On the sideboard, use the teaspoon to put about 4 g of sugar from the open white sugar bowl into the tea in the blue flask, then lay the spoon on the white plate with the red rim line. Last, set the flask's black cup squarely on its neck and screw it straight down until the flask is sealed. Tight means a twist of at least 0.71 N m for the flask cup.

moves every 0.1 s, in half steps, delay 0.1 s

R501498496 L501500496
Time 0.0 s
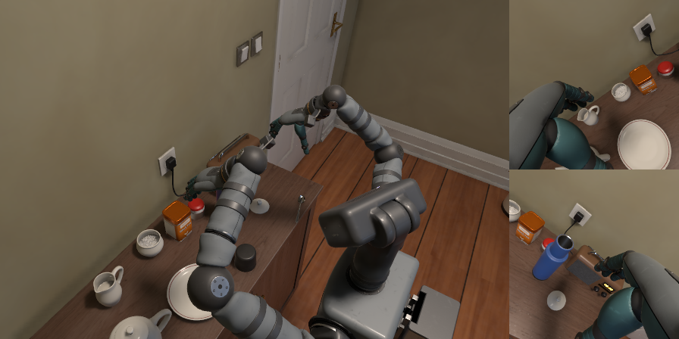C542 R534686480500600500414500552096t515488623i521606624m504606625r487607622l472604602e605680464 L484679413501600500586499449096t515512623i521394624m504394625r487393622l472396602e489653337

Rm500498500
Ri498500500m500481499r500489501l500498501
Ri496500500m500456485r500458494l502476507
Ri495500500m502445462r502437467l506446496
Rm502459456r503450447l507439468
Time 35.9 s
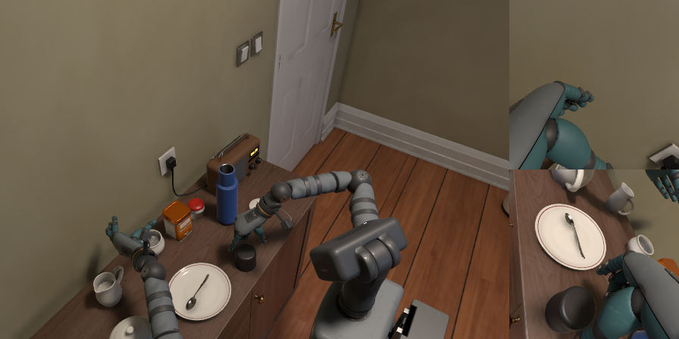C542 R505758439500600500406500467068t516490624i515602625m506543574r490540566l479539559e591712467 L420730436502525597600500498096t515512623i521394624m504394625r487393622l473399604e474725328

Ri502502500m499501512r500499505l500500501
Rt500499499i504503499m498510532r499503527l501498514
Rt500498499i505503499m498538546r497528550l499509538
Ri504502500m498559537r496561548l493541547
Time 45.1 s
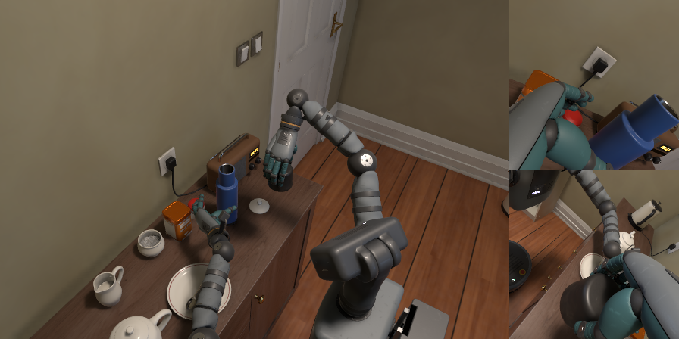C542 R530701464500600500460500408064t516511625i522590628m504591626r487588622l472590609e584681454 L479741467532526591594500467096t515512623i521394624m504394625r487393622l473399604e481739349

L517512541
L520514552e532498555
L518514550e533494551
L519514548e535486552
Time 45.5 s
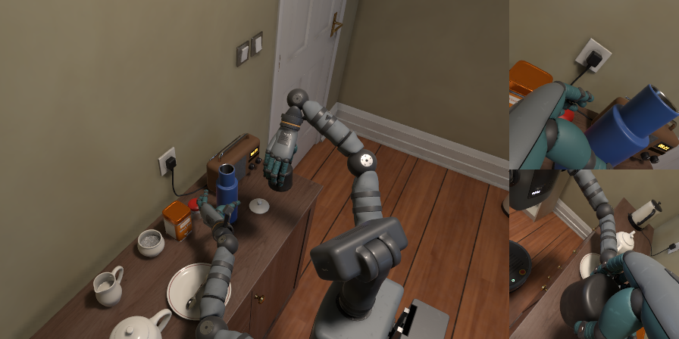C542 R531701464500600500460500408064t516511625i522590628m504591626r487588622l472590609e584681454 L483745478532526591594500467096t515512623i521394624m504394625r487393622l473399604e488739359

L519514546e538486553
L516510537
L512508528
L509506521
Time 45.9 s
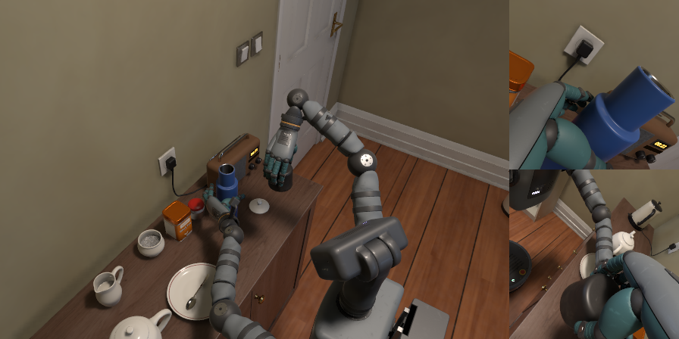C542 R530701464500600500460500408064t516511625i522590628m504591626r487588622l472590609e584681454 L486747487532526591594500467096t515512623i521394624m504394625r487393622l473399604e495737368

L510504517
L506502508
hold
hold
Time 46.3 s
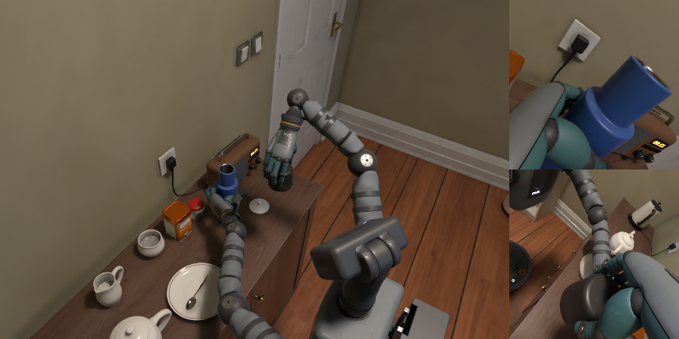C542 R530701464500600500460500408064t516511625i522590628m504591626r487588622l472590609e584681454 L487748490532526591594500467096t515512623i521394624m504394625r487393622l473399604e498737371

hold
L501498496
Lt500497501i500502501m500503500r500503500l500503502
Lt500495501i500505501m500505500r500505500l500505503
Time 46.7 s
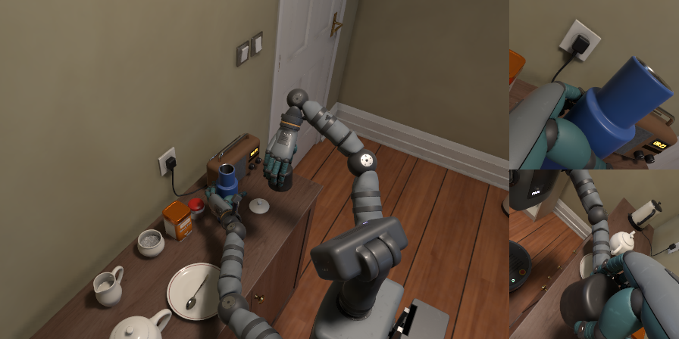C542 R530701464500600500460500408064t516511625i522590628m504591626r487588622l472590609e584681454 L487748490532526591594500467096t515512623i521394624m504394625r487393622l473399604e498737371

Lm500505500
Lt500495500i500506500m500505500r500504500l500504502
Lt500494500i500505500m500505500r500504500l500505502
Lt500494500i500505500m500505500r500504500l500505502
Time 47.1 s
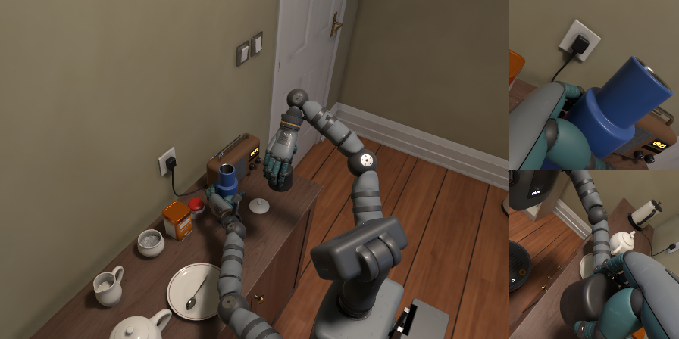C542 R530701464500600500460500408064t516511625i522590628m504591626r487588622l472590609e584681454 L487748490532526591594500467088t515505624i521403625m504401625r487400622l473406607e498737371

Rt501548485i497481500m502473495 Lt500494500i500506500m500505500r500504500
Lt500494500i500505500m500505500r500504500l500504501
Lt500494500i500505500m500505500r500504500l500505500
Lt500494500i500506500m500505500r500504500l499500500
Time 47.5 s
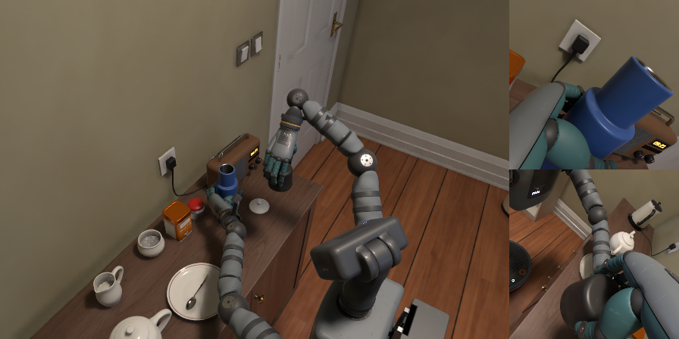C542 R530701464500600500460500408064t515511625i521590628m504591626r487588622l472590609e584681454 L487748490532526591594500467074t515497624i521409625m504407625r487405622l473412609e498737371

Lt500494500i500506500m500505500r500504500l500498500
Lt500494500i500505500m500505500r500504500l500498500
Lt500495500i500501500m500505500r500504500
Lt500499500m499500500r500505500
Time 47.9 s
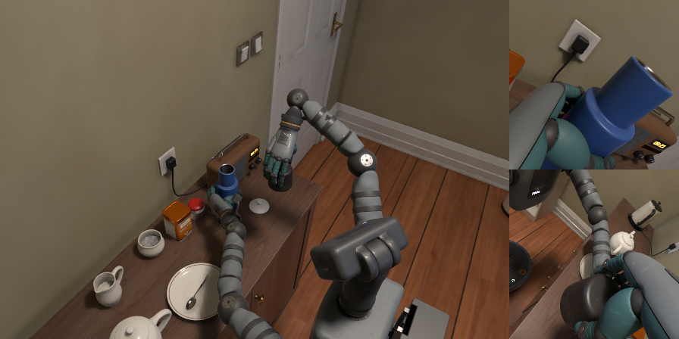C542 R530701464500600500460500408064t515511625i521590628m504591626r487588622l472590609e584681454 L487748490532526591594500467065t515492624i521413625m504412625r487410622l473410609e498737371

Lt501480499i500511500m500505500r500509500
Lt503459492i499522498m500510499r500504500l500501500
Lt505445482i499529495m500515498r500506500
Ll499501500
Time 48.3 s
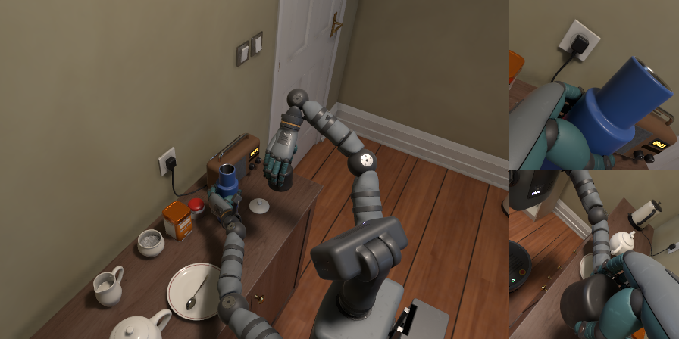C542 R531701464500600500460500408064t515511625i521590628m504591626r487588622l472590609e584681454 L487748490532526591594500467060t516490624i521416625m504414625r487411622l473411609e498737371

Lt504446480i499530494m500516497r501507500
Lm501516497
Ll500501500
Lt502447481
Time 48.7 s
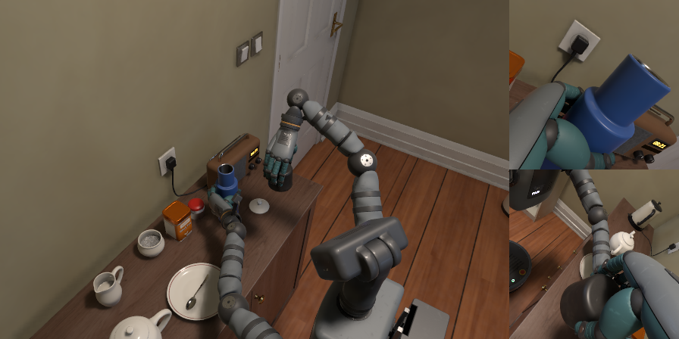C542 R530701464500600500460500408064t515511625i521590628m504591626r487588622l472590609e584681454 L487748490532526591594500467060t517489624i520415625m504414625r487412622l472412610e498737371

hold
hold
L501502494
hold
